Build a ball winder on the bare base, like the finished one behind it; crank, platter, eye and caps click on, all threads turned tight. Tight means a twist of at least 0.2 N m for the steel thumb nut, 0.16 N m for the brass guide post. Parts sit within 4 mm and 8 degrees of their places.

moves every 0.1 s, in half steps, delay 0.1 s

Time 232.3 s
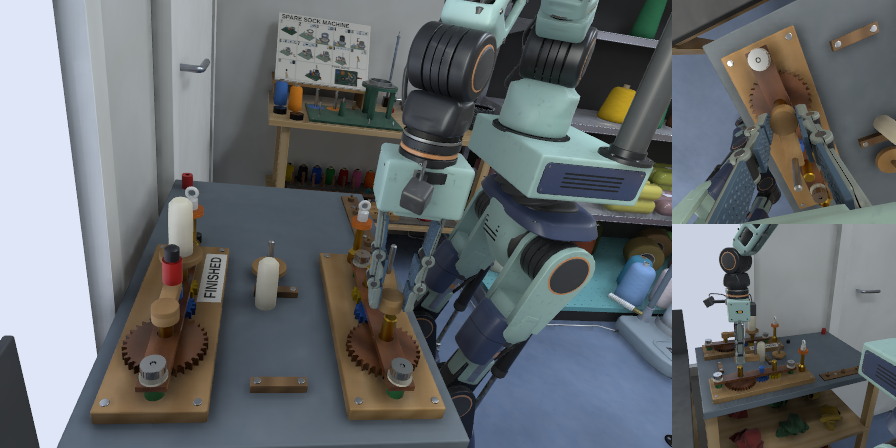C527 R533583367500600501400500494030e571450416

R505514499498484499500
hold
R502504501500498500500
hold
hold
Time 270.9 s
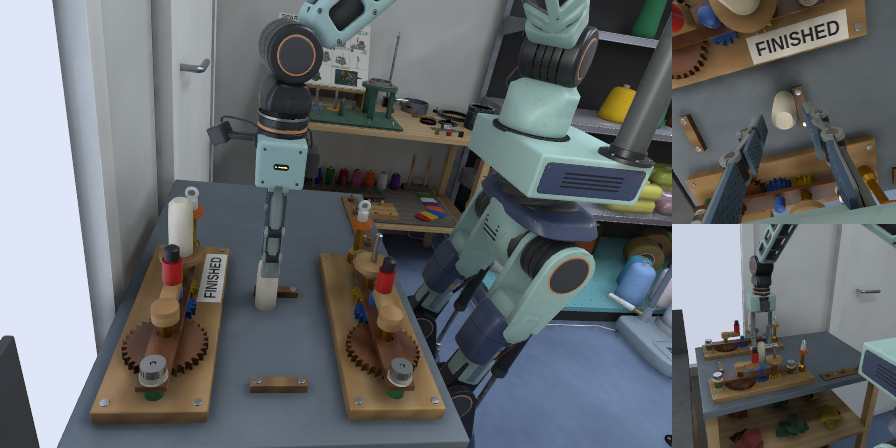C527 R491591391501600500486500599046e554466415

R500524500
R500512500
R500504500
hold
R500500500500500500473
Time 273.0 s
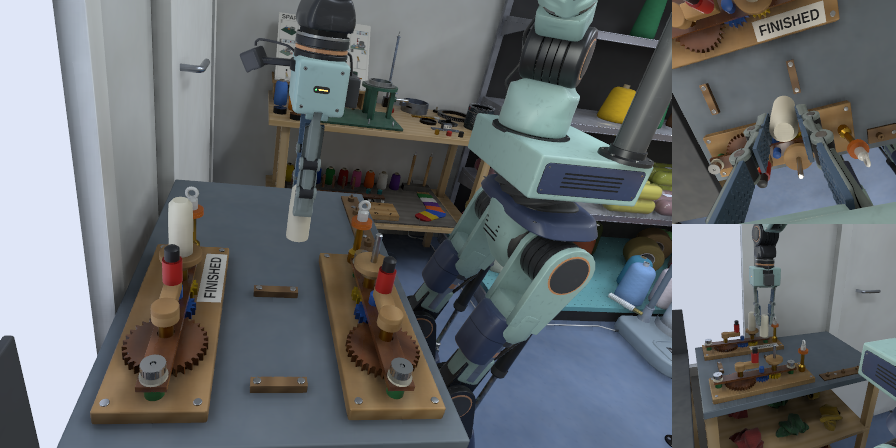C527 R505561392500600500486500599031e572444424

R595472511
R594488510
R586498510
R565508507
R542514503e521494500
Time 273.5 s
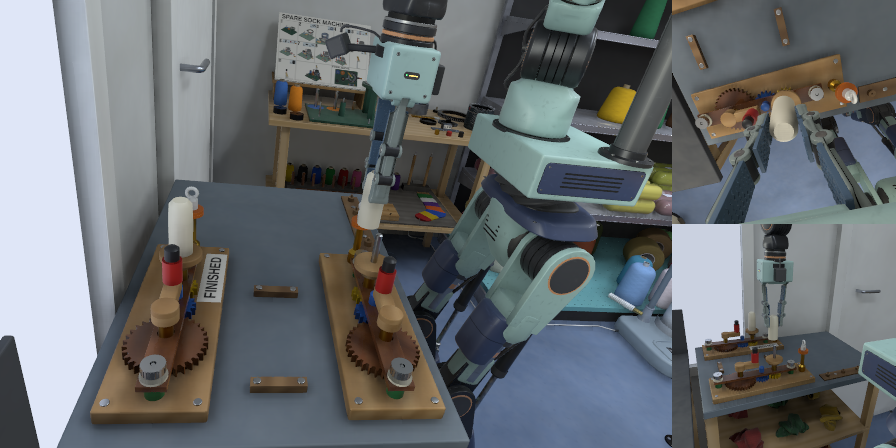C527 R528558395500600500486500599031e586433432

R518510501
R504504500
hold
hold
hold
R500502500
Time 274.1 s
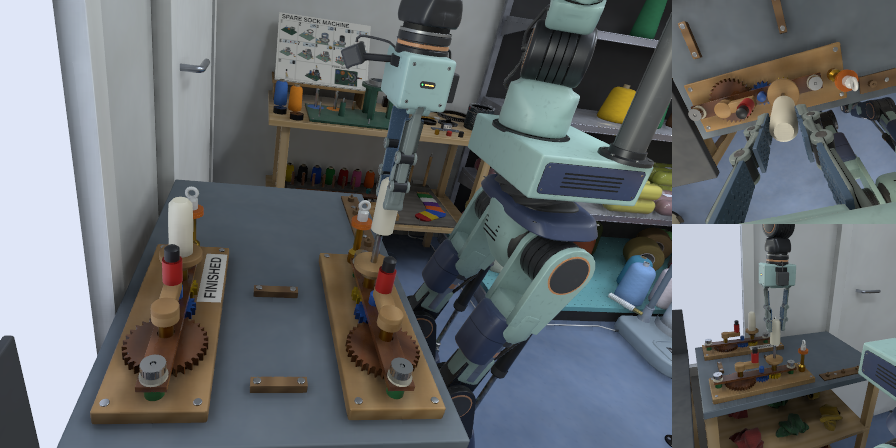C527 R531560395501600500486500599031e588433431

R498506499
R498508499
R498510499
R500510500
R502510501
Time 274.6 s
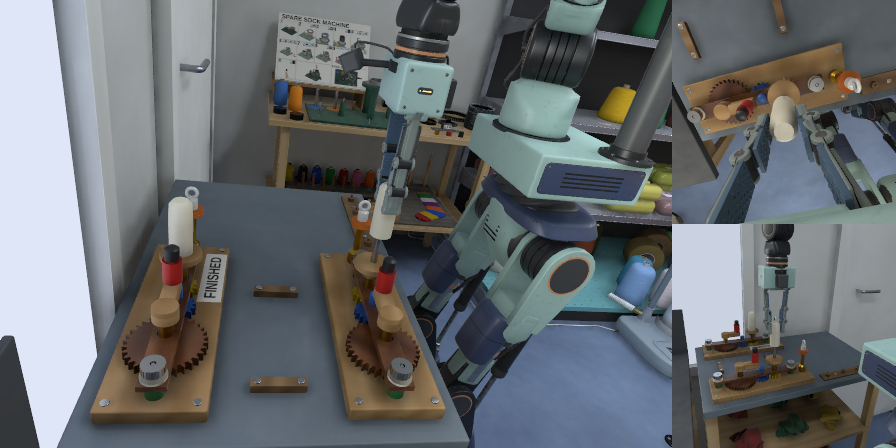C527 R530562395501600500486500599031e587434430

R500510500
R500512500
R500510500
R500510500
R500510500
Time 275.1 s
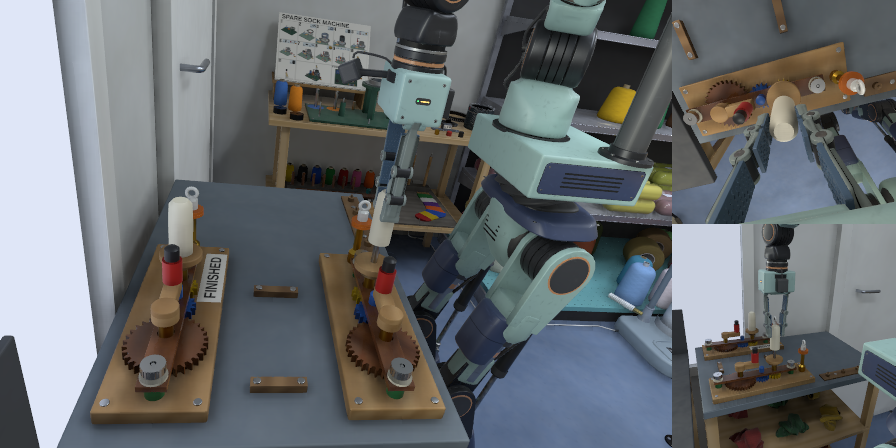C527 R530565395501600500486500599031e586435428

R500510500
R500510500
R500510500
R500512500
R500512500
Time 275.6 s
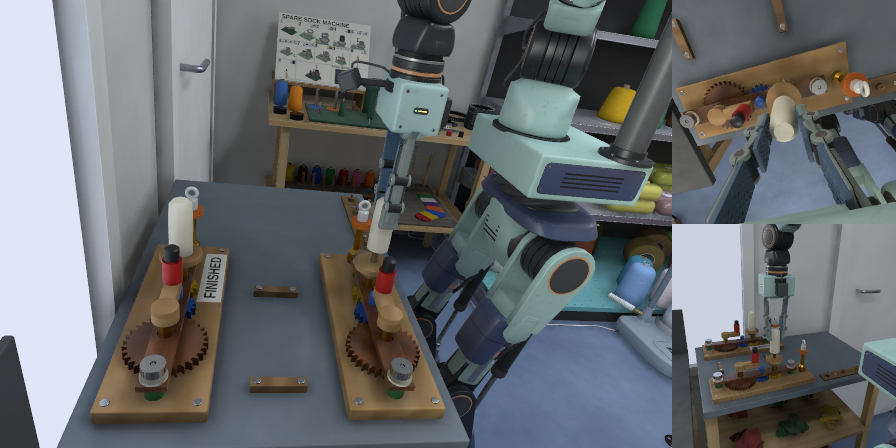C527 R530568395501600500486500599031e584436427

R500510500
R500508500
R500510500
R500512500
R500512500
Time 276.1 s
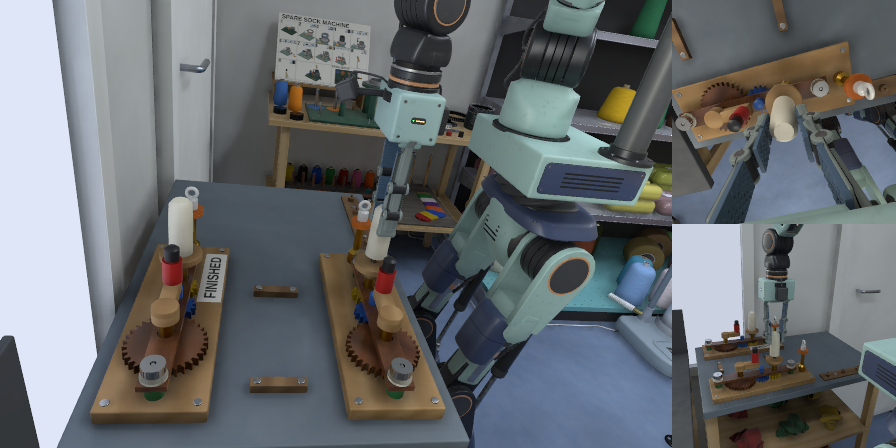C527 R530571395501600500486500599031e583438426

R500510500
R500510500
R500510500
hold
hold
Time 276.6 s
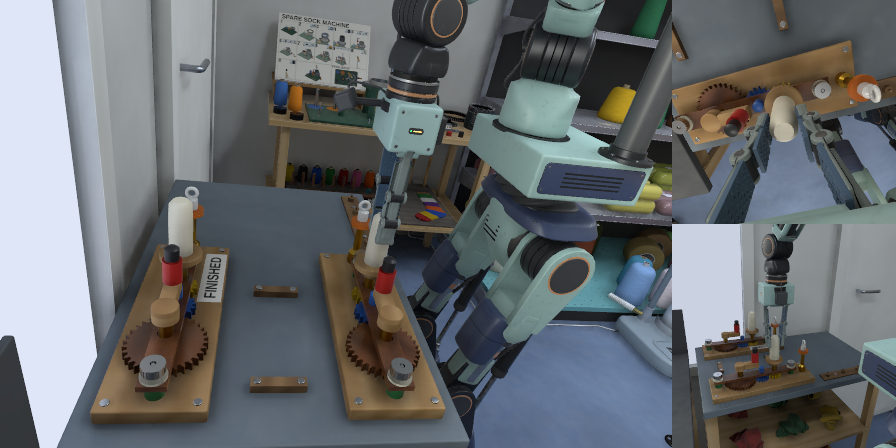C527 R530573395501600500486500599031e582439424

R500500500500500500511
hold
hold
hold
hold
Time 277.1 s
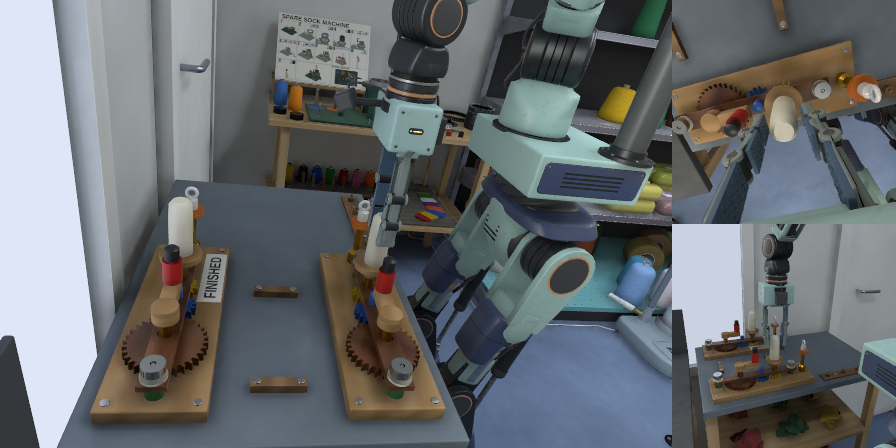C527 R530573395501600500486500599042e582439424

hold
R502476501
R502448501
R508424502500500500503
R517418503502498501540
R533428503502500501540
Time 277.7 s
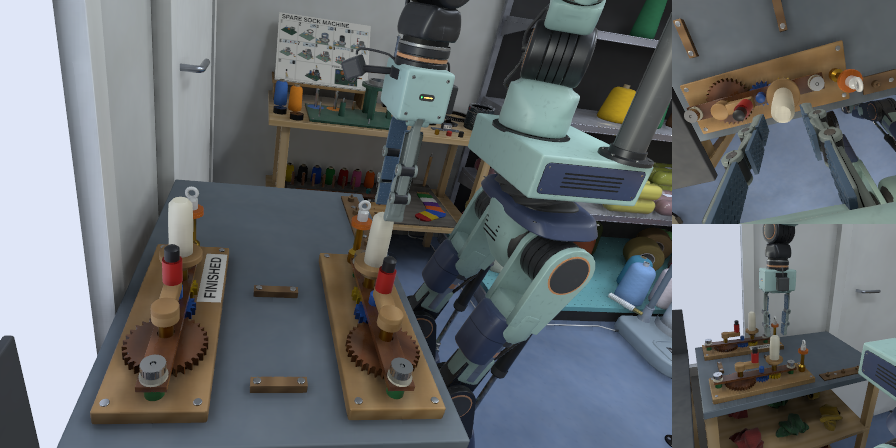C527 R532558396500600500486500599052e589432433

R549446507500500500540
R549474507501500498540
R538498506501500498540
R521506500501500498540
R507502499500500500531
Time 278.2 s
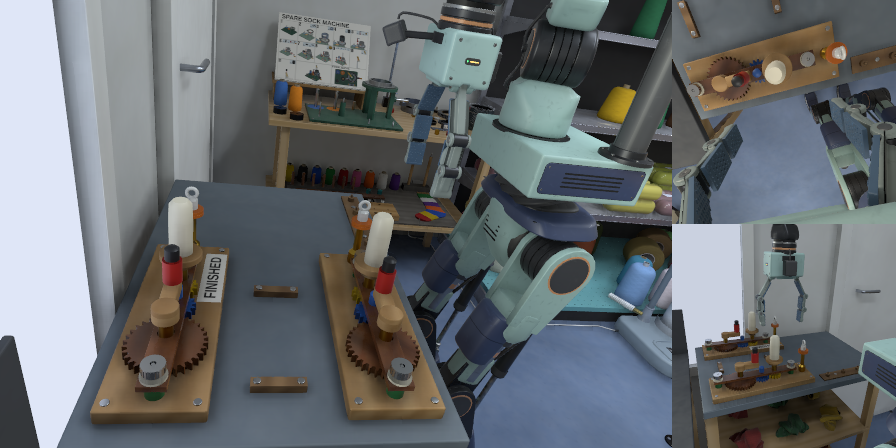C527 R543552397500600501486500599121e595427441

hold
hold
hold
hold
hold
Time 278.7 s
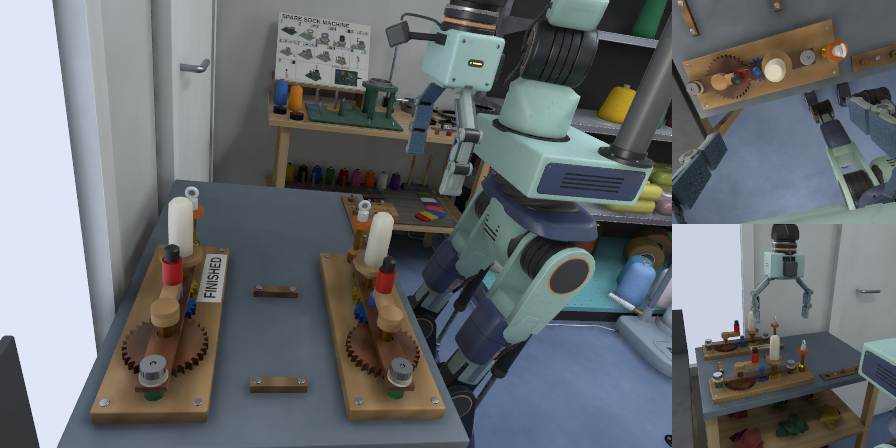C527 R543552397500600500486500599137e595427442

hold
hold
hold
hold
hold
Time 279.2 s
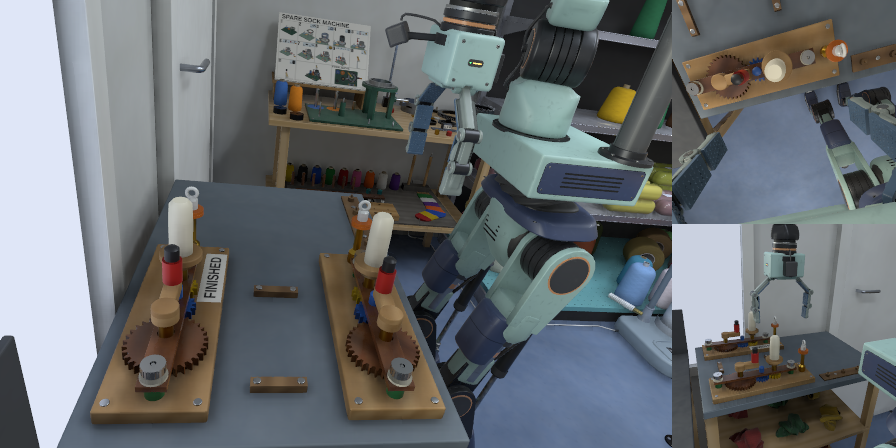C527 R543552397500600500486500599137e595427441

done
